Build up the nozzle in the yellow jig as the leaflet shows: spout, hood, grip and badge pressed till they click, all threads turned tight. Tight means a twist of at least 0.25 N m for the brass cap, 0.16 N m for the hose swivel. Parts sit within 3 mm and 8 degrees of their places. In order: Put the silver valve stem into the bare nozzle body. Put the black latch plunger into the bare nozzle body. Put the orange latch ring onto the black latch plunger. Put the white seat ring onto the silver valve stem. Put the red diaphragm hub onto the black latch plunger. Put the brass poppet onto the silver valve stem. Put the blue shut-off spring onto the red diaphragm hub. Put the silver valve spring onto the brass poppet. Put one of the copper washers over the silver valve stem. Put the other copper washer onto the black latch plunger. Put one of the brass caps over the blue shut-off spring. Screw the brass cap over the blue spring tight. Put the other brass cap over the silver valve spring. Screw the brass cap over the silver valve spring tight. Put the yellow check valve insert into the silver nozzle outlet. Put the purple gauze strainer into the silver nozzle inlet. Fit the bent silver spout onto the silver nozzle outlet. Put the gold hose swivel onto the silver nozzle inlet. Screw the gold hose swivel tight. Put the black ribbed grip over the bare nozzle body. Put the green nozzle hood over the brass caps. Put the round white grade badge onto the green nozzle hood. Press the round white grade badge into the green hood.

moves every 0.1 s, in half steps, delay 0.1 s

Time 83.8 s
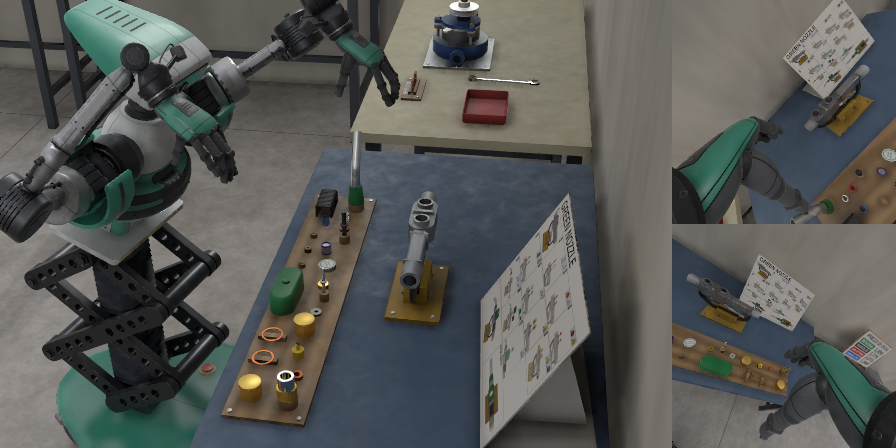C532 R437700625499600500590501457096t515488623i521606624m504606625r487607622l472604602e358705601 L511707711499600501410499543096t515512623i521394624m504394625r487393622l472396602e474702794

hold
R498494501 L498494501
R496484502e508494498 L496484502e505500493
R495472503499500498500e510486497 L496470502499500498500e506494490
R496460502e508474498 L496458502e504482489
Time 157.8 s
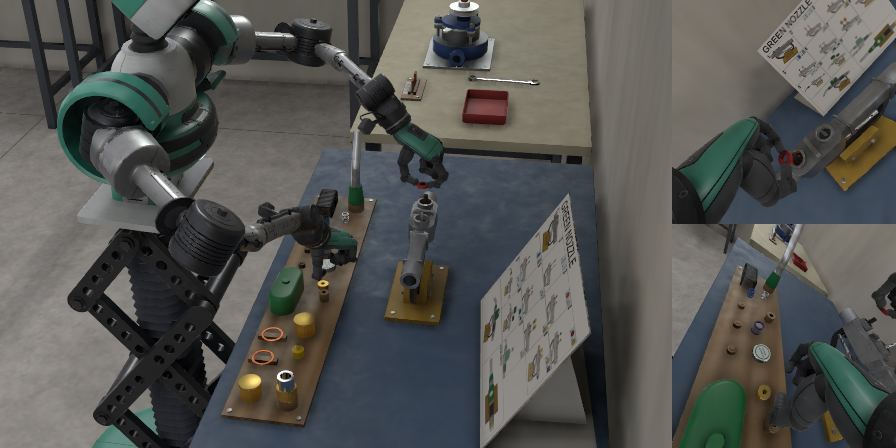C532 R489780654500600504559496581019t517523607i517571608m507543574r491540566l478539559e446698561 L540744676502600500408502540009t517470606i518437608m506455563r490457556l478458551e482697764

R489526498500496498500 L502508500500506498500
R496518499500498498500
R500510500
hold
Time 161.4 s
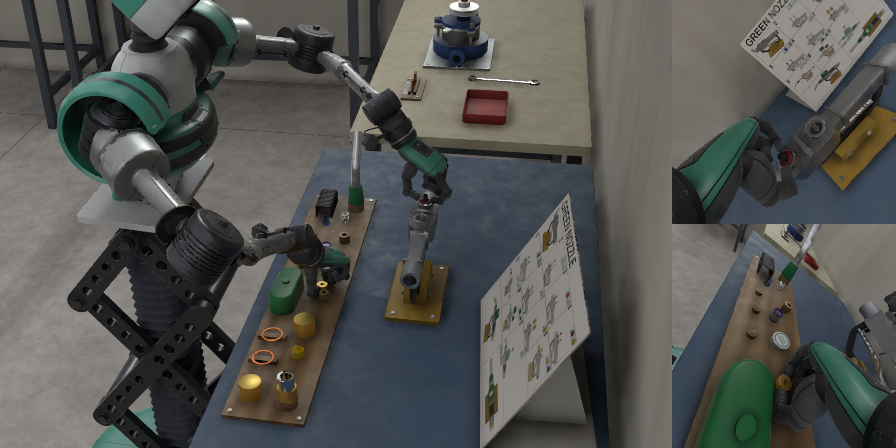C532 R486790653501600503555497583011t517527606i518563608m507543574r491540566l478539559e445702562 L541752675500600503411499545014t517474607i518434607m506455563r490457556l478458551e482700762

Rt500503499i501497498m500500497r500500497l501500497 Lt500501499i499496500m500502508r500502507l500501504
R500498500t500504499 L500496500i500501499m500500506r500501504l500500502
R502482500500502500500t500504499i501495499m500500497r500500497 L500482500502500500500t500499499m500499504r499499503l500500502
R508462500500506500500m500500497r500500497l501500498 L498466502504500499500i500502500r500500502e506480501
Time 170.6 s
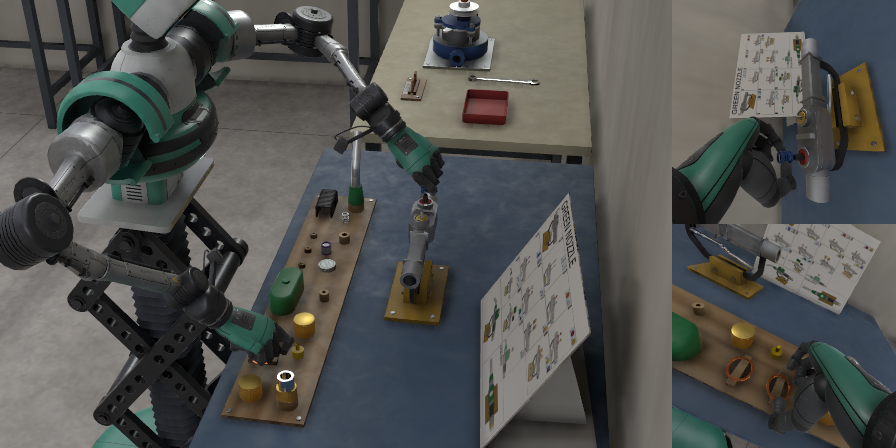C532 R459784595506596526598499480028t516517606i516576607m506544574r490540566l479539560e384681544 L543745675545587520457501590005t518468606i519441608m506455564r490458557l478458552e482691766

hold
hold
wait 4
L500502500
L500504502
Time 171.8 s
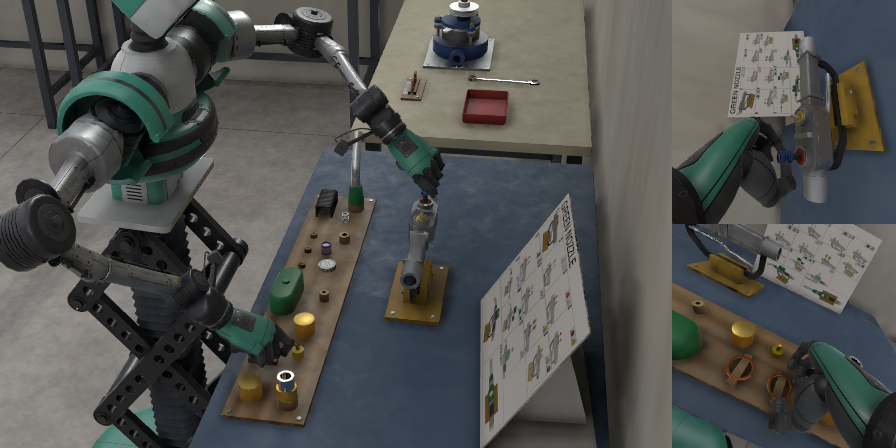C532 R459784595506596526598499480028t516517606i516576607m506544574r490540566l479539560e385682544 L543747675545587520457501590005t518468606i519441608m506455564r490458557l478458552e482691766

L498510500
L500510500
L500510500
L500510500
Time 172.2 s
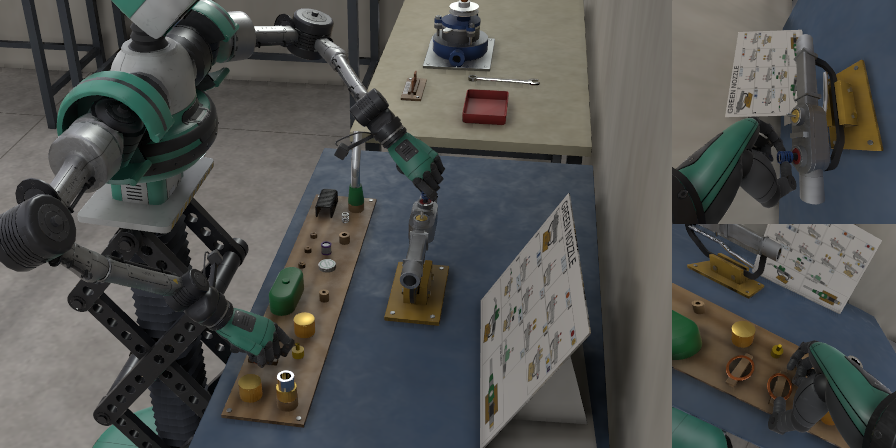C532 R459784595506596526598499480028t516517606i516576607m506544574r490540566l479539560e385682544 L543749675545587520457501590005t518468606i519441608m506455564r490458557l478458552e482692766

L500508500e502496500
L500506500
L500504500
hold
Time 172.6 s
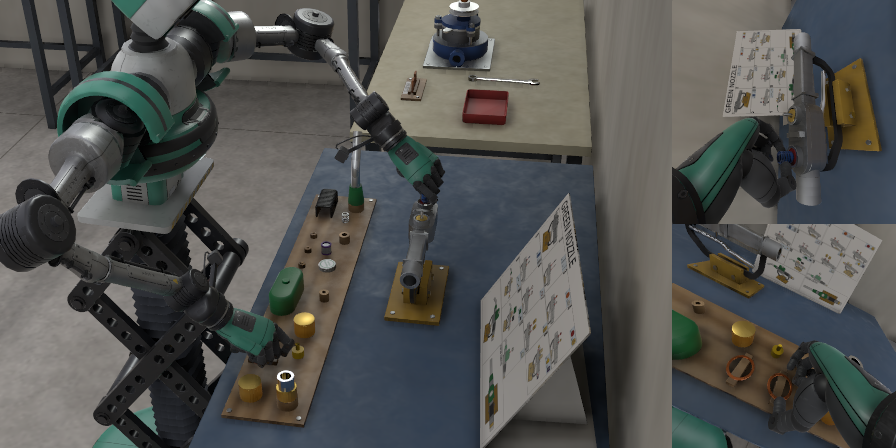C532 R459784595506596526598499480028t516517606i516576607m506544574r490540566l479539560e385682544 L543750675545587520457501590005t518468606i519441608m506455564r490458557l478458552e482692765

hold
hold
Li500503499
Lt500499500i500501500
Lt500501500i500499500
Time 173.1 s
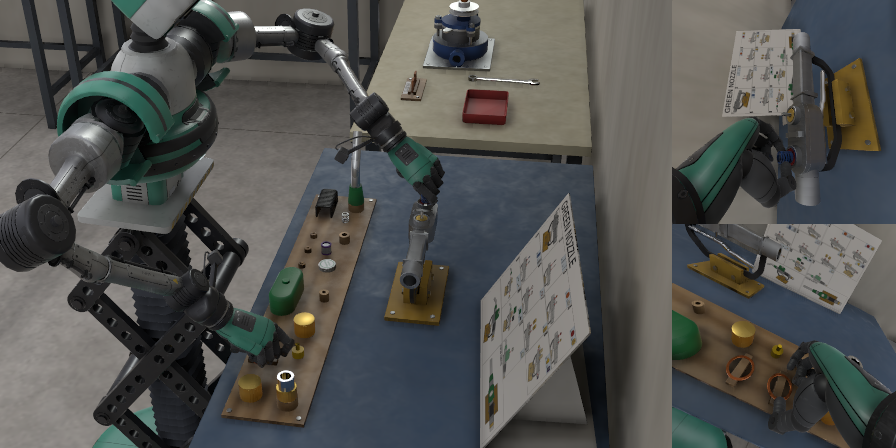C532 R459784595506596526598499480028t516517606i516576607m506544574r490540566l479539560e385682544 L543751675545587520457501590005t518468606i519441608m506455564r490458557l478458552e482692765

Lt500502500i500498500
Lt500503500i500498499
Lt500504501i500498500
Lt499508501i499492499m500501503r500500502l500501502
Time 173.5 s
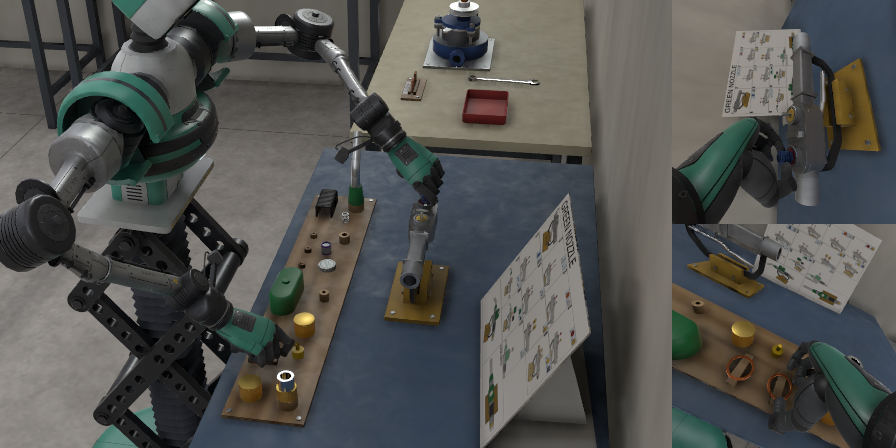C532 R459784595506596526598499480028t516517606i516576607m506544574r490540566l479539560e385682544 L543751675545587520457501590008t518470607i518438608m506455564r490458557l478458552e482692765

Lt499506501m500500506l500502503
Lt499503499m500500506r500502506l500501502
Lm500500506r500501505l501502503
L500492500m500501504r500500504l501501503
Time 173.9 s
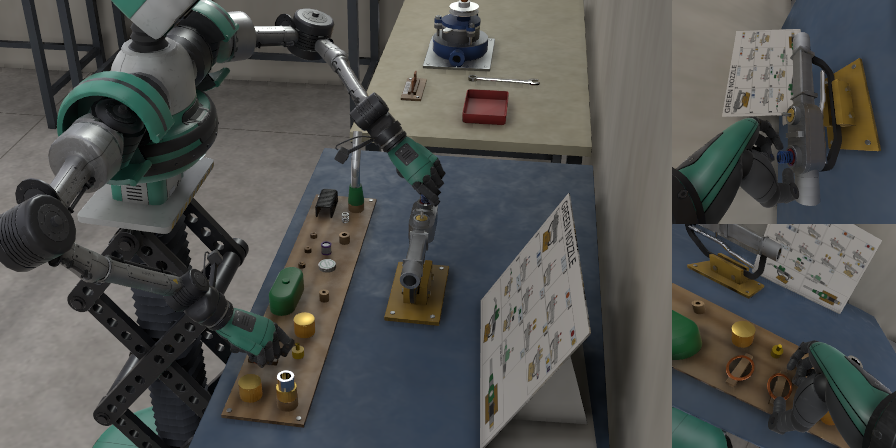C532 R459784595506596526598499480028t516517606i516576607m506544574r490540566l479539560e385682544 L543751675545587520457501590018t517477607i517431608m506456570r490459561l478460555e482692765

L500476500m500501503r500500502l501501503
L495464505500496500500m500500502r500500502
L487460517500484500500l500500502
L473470534500472500500r500500502
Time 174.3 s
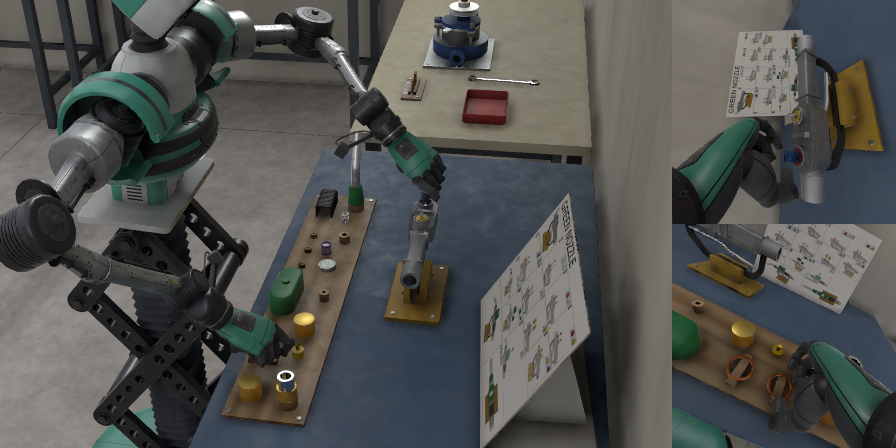C532 R459784595506596526598499480028t516517606i516576607m506544574r490540566l479539560e385682544 L543747676545587521456501590018t517476606i517430608m506457574r490459564l479461558e482691766

L454486555500462500500
L437510571500458500500
L428532576500458500500
L424550575502460500500
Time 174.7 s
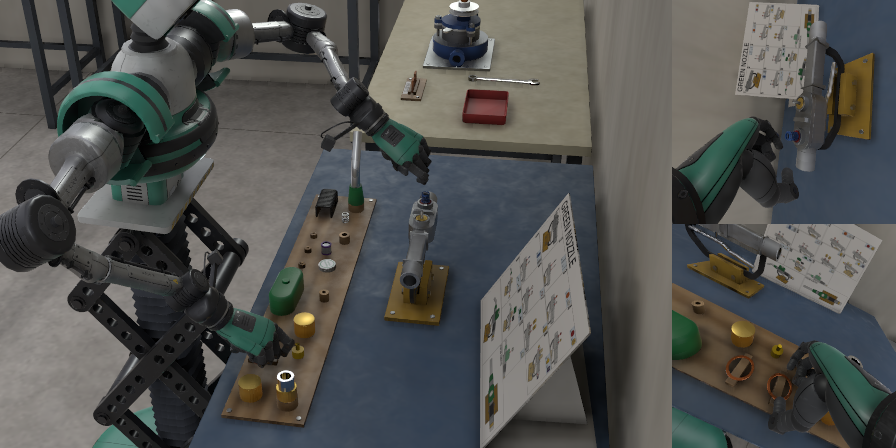C532 R459784595506596526598499480028t516517606i516576607m506544574r490540566l479539560e385682544 L534744686539587531436502577018t517476606i517430608m506456574r490459566l478461559e477690772

L425562573502460500500e467512527
L430568566502462502500
L435570561502466502500
L440570554502468502500
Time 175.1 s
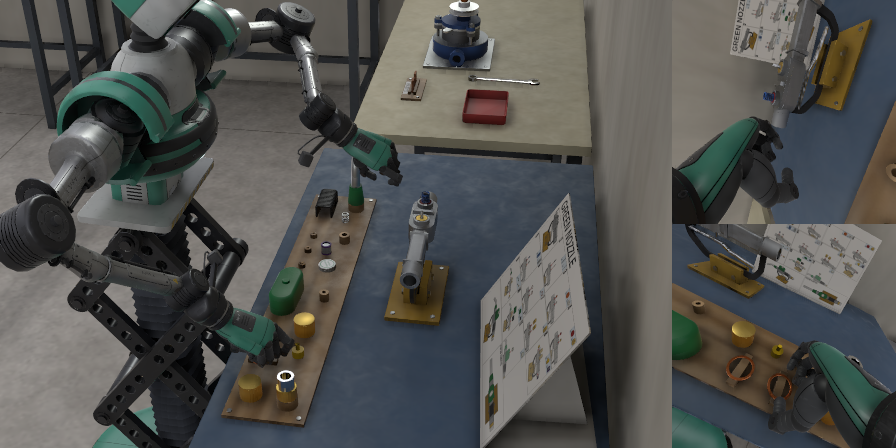C532 R459784595506596526598499480028t516517606i516576607m506544574r490540566l479539560e385682544 L518755702529587540417502556018t517476606i517430608m506456574r490459566l478461559e470693778

L445568548500470500500
L454562542500472500500
L459558539500474500500
L464552532502474502500
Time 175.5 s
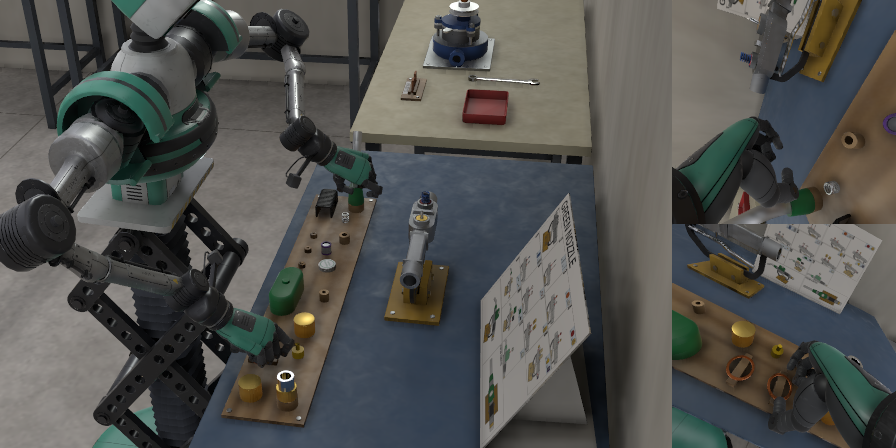C532 R459784595506596526598499480028t516517606i516576607m506544574r490540566l479539560e385682544 L507769712520587546407502537018t517476606i517430608m506456574r490459566l478461559e465698780

L469546527502476502500
L478540523500476500500
L485534517500476500500
L490528512500480500500e511514485
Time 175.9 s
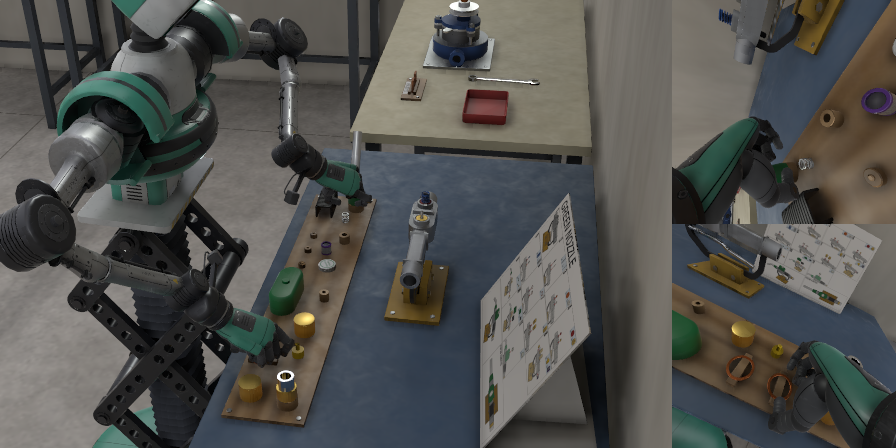C532 R459784595506596526598499480028t516517606i516576607m506544574r490540566l479539560e385682544 L500778719511586549402501520018t517476606i517430608m506456574r490459566l478461559e464703779

L495522505500486500500
L500516502
hold
hold
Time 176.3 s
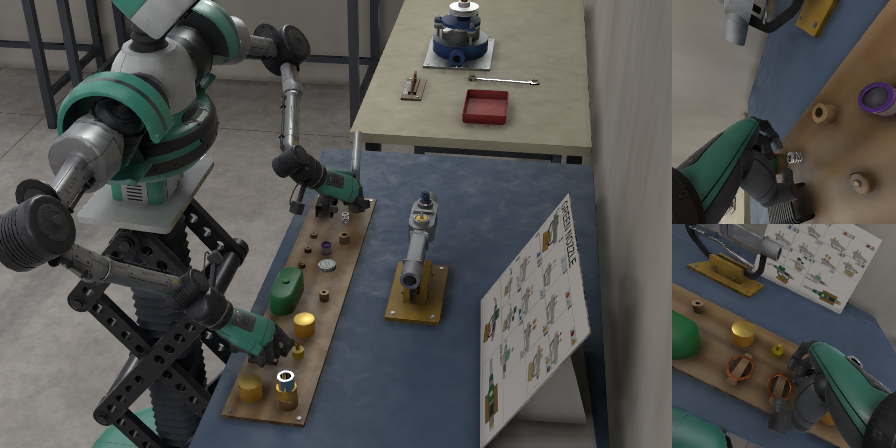C532 R459784595506596526598499480028t516517606i516576607m506544574r490540566l479539560e385682544 L499783720506586550400501509018t517476606i517430608m506456574r490459566l478461559e466706776

hold
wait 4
L500506502500498500500
L499514504500496500500
L499518504
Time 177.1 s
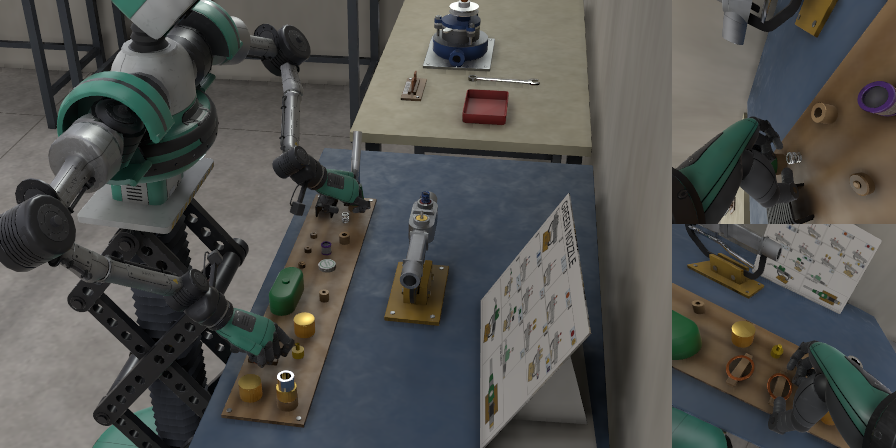C532 R459784595506596526598499480028t516517606i516576607m506544574r490540566l479539560e385682544 L499784720506586550400501509018t517476606i517430608m506456574r490459566l478461559e466706776

L500516502
L500512500
L500508500
L500506500
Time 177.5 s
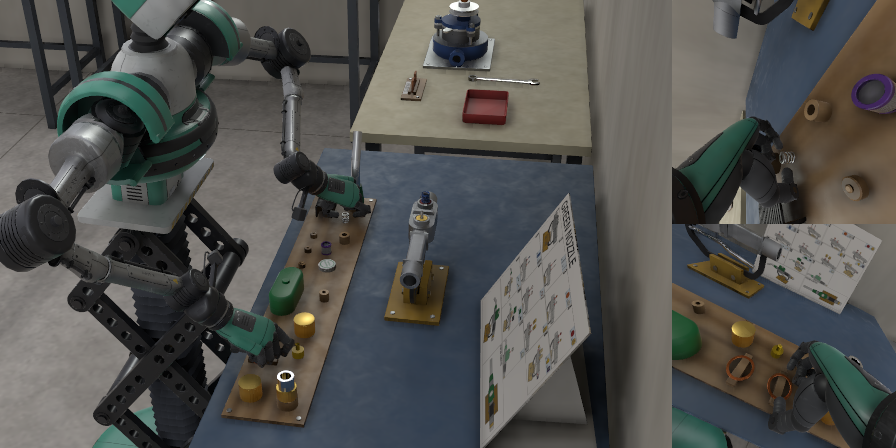C532 R459784595506596526598499480028t516517606i516576607m506544574r490540566l479539560e385682544 L499788721505586550400501508018t517476606i517430608m506456574r490459566l478461559e466708775

L500502500
hold
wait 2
Lt500497500i500503500
Lt500495500i500505500
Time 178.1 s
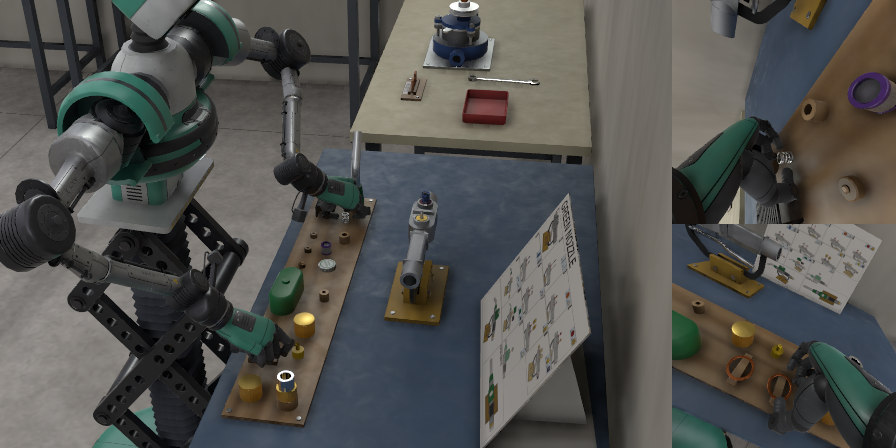C532 R459784595506596526598499480028t516517606i516576607m506544574r490540566l479539560e385682544 L499788721505586550400501508018t517476606i517430608m506456574r490459566l478461559e466708775

hold
Li500505500
Lt501498500i501505500
Li501505500
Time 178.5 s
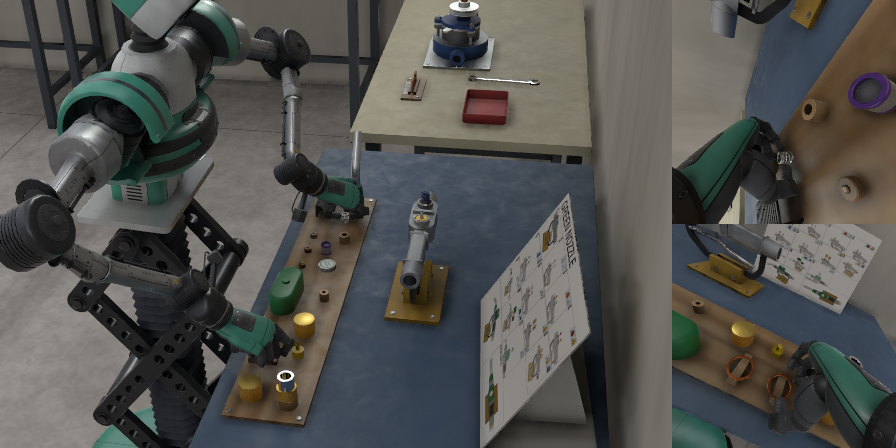C532 R459784595506596526598499480028t516517606i516576607m506544574r490540566l479539560e385682544 L499788721505586550400501508009t517471606i518437608m506456574r490459566l478461559e466708775

Lt500498500i500505500
Lt500497500i500505500
Lt500499500i500501500
Lt500499499i500502499m500500499r500500499
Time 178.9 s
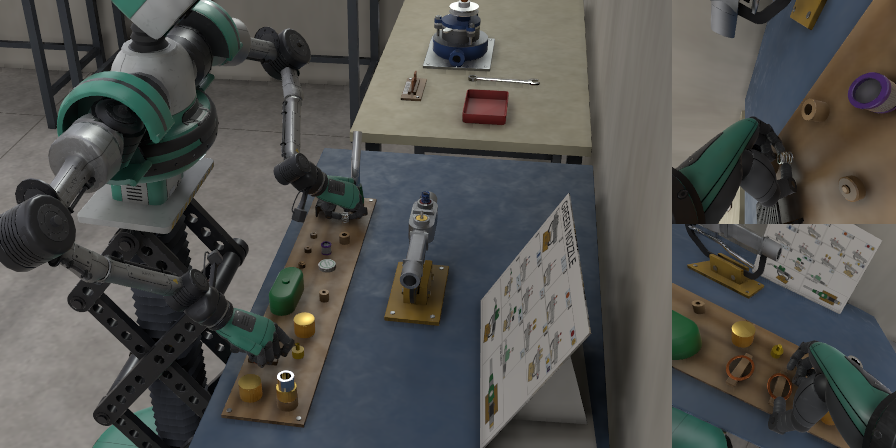C532 R459784595506596526598499480028t516517606i516576607m506544574r490540566l479539560e385682544 L499788721505586550400501508006t517470607i518441608m506456574r490459566l478461559e466708775

L500498500t501497498i501503498m500500497r500500497l501500497
L502484498500504500500
L504466491500508500500t500496499i501505498m500500497r500500497
L513452475500512500500m500500497r500500497l501499498
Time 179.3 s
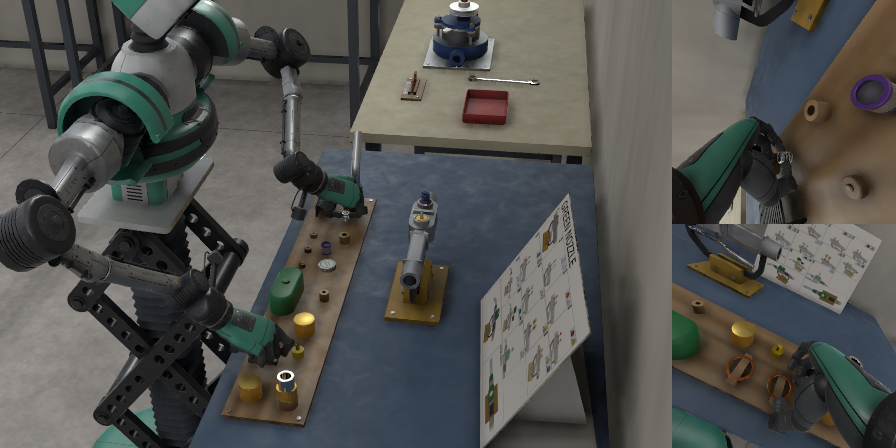C532 R459784595506596526598499480028t516517606i516576607m506544574r490540566l479539560e385682544 L499786721506586550400501510005t518468606i518440608m506456572r490459564l479461557e466707776

L524442458500516500500m500500497l501499498
L536434439500516500500m500500497r500500497l501499498
L544428427500516500500t500497498m500500497r500500497l500500498
L551428420502516500500e552490454
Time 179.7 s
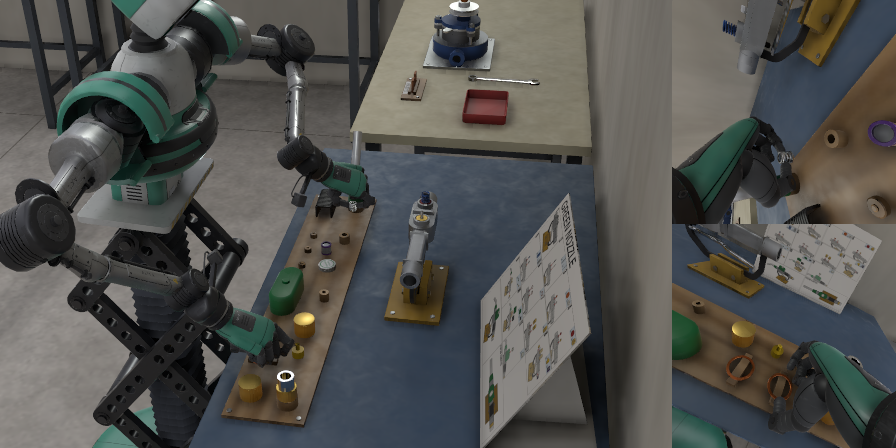C532 R459784595506597526598499480028t516517606i516576607m506544574r490540566l479539560e385682544 L505774711511586549402501520004t518468607i518441608m506456568r490459561l479460554e469705774

L552428417500516500500m500500497r500499498l500499498
L554430415500516500500
L554434415500516500500
L554440417500516500500m500499499r500499499
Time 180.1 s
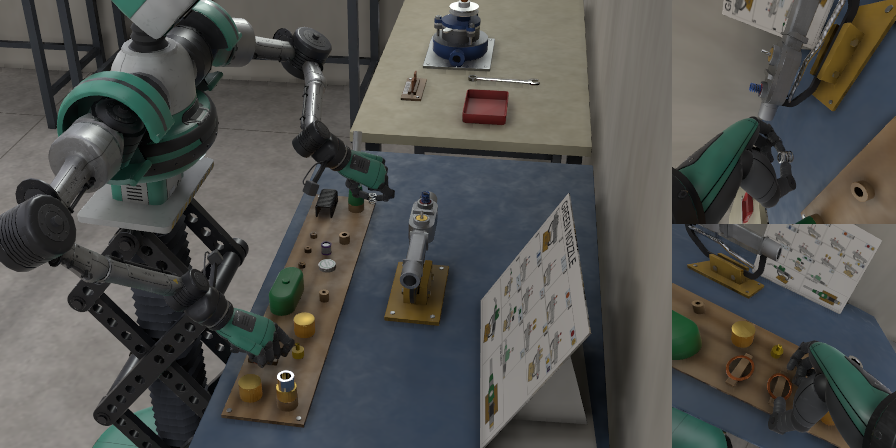C532 R459784595506597526598499480028t516517606i516576607m506544574r490540566l479539560e385682544 L516759693517586548405501531004t518468606i518441608m507456565r490459558l479459552e479703764

L552444419500516500500
L550450426498514500500
L545456431498514498500
L540466438500514498500e525482452
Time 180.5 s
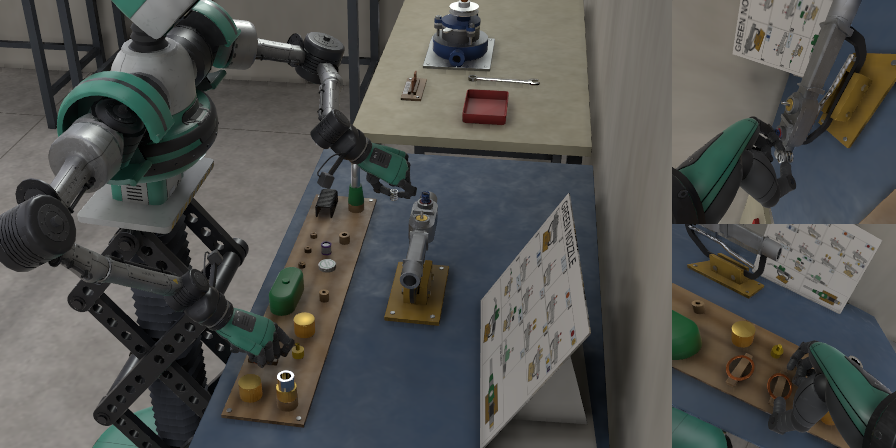C532 R459784595506597526598499480028t516517606i516576607m506544574r490540566l479539560e385682544 L527748677521586546409500541004t518467606i518441608m506455564r490458558l479459552e487701752

L537474443500512498500
L534480450500512500500
L529486455498512500500
L525494462498512498500
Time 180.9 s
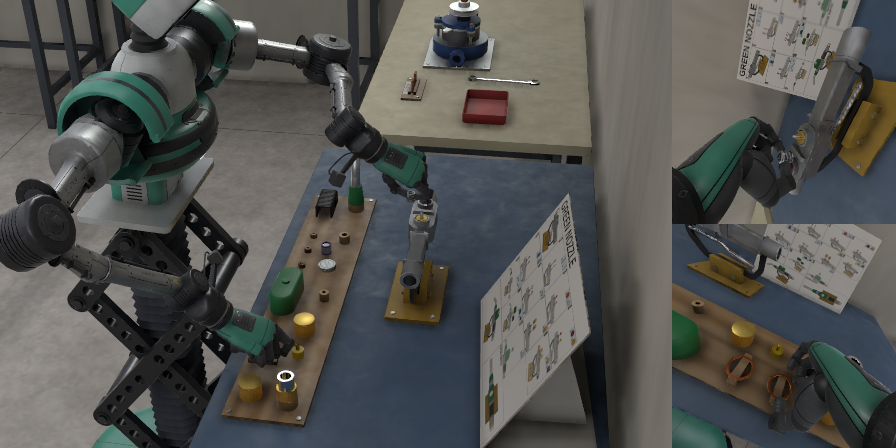C532 R459784595506596526598499480028t516517606i516576607m506544574r490540566l479539560e385682544 L535743665525586544413500549004t518467606i518441608m506455564r490458558l479459552e491698742

L520502471498512498500
L513508483500512500500
L507512492500508500500
hold
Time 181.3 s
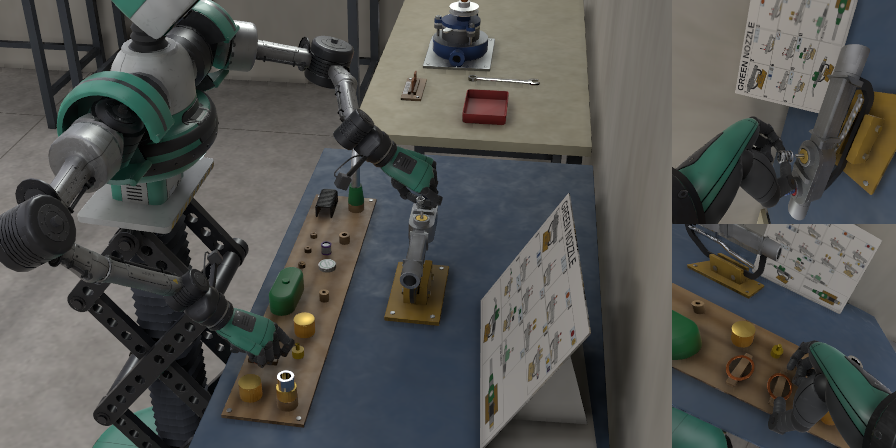C532 R459784595506596526598499480028t516517606i516576607m506544574r490540566l479539560e385682544 L539744660529586541417501556004t518467606i518441608m506455564r490458558l479459552e492698738

hold
L500500500500502500500
hold
hold
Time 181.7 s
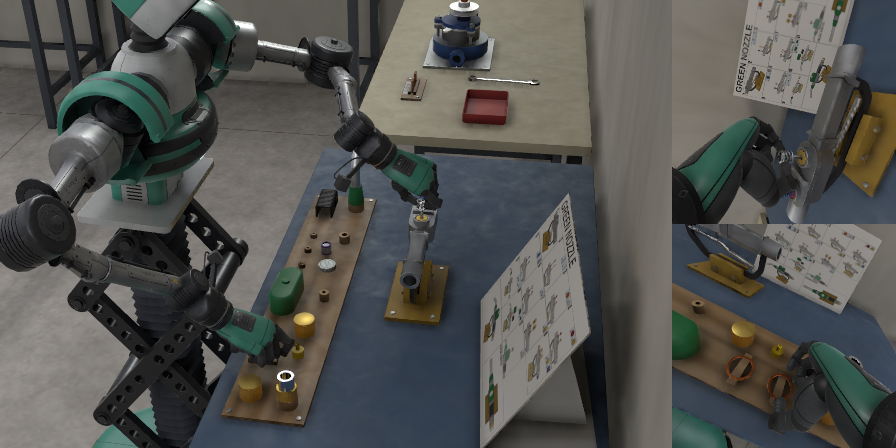C532 R459784595506596526598499480028t516517606i516576607m506544574r490540566l479539560e385682544 L539745660530586541418501557004t518467606i518441608m506455564r490458558l479459552e492699739

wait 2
L500500502
L503502504
L503506505
L503508505
L501510504
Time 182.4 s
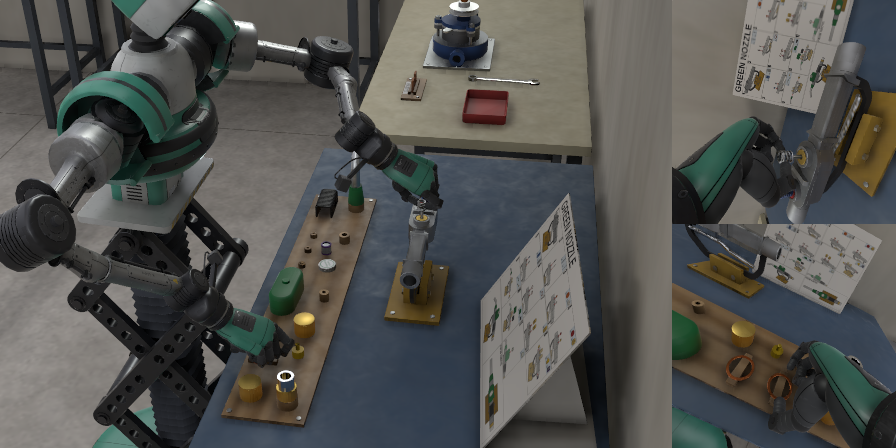C532 R459784595506596526598499480028t516517606i516576607m506544574r490540566l479539560e385682544 L539745660530586541418501557004t518467606i518441608m506455564r490458558l479459552e492699739

L500510500
L500510500
L500510500
L500510500
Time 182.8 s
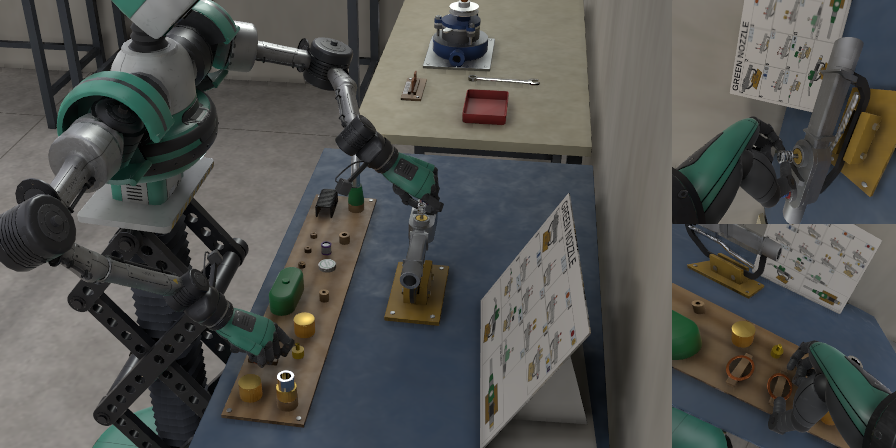C532 R459784595506596526598499480028t516517606i516576607m506544574r490540566l479539560e385682544 L539748661530586541418501557004t518467606i518441608m506455564r490458558l479459552e492700739

L500510500
L500508500
L500508500
hold
